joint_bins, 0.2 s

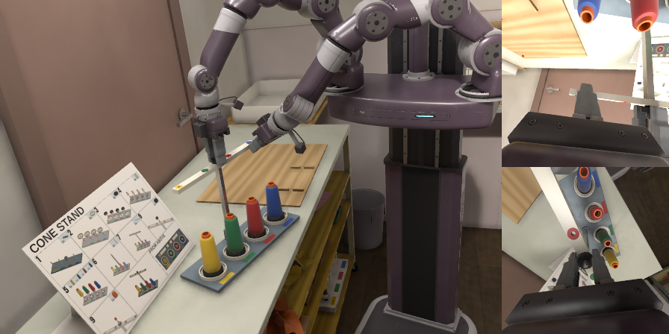R joints 34 22 35 84 0 38 -17, 398 -421 279, 0 0 -100, 30 95 0, 27. L joints -60 42 41 60 100 30 -129, 269 -382 263, -12 -77 -63, 99 -16 1, 0. Torso joints 886. Base. Camera 1331 353 795, -74 -53 -42, -52 84 -13

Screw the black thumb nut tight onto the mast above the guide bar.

129 128 128 128 130 128 85 54 128 128 128 128 128 128 128 8 128 128 128 128
